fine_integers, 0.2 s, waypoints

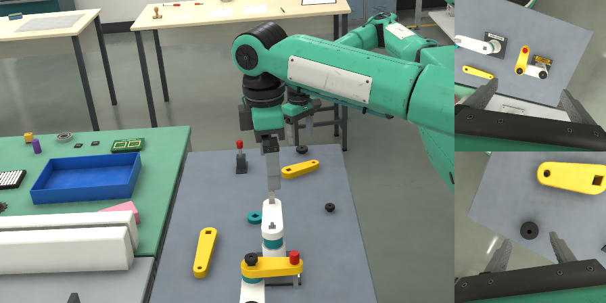R 406 -456 57, 1 1 -100, 81 59 1, 67. L 567 298 400, 0 0 -100, 0 100 0, 110. Base. Camera 630 1148 888, 1 -88 -47, -99 4 -10
40626,-45636,5720,-14265,-27989,-205,6691,56696,29807,39960,28,-31392,-3,11000,0,0,0

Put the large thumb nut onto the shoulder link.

40578,-45829,4308,-14000,-28183,-150,6691,56697,29813,39957,26,-31403,-3,11000,14,17,2
